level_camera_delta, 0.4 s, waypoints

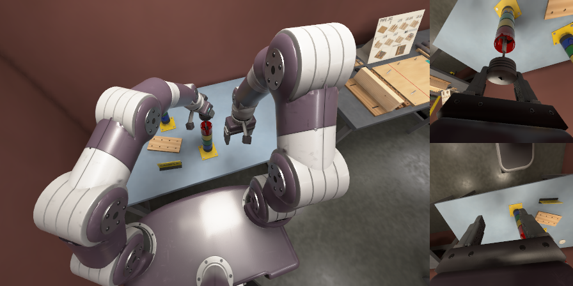R 87 605 368, 0 100 0, -95 0 -30, 76. L -42 620 510, 22 88 42, -88 0 47, 57. Base. Camera 997, 0 87 49, 100 0 0

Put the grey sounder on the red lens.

R500500500500499500500 L500518499500500500490 B500500500
